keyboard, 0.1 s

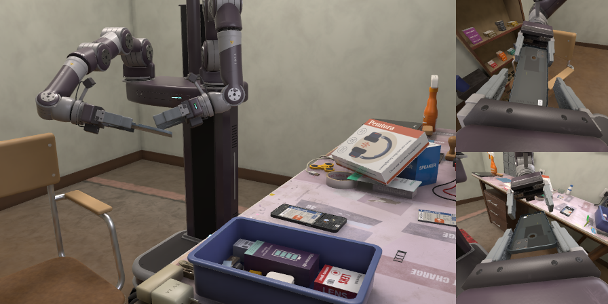R -280 261 1196, 96 26 2, 11 -34 -93, 76. L -196 258 1206, -93 30 -23, -11 36 93, 94. Camera 423, 0 28 96, 100 1 0

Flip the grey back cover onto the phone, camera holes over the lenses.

R> i4 e1 x4 L> a3 r7 w2
